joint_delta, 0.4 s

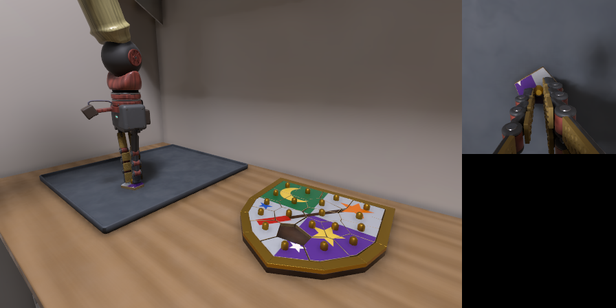R joints 2 25 43 89 1 23 22, 550 -16 34, 0 0 -100, 42 91 0, 10. Torso joints 339. Base. Camera 127 -460 265, 88 37 -29, 39 -92 1

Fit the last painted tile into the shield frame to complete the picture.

R509478494513500514491490 B500500500
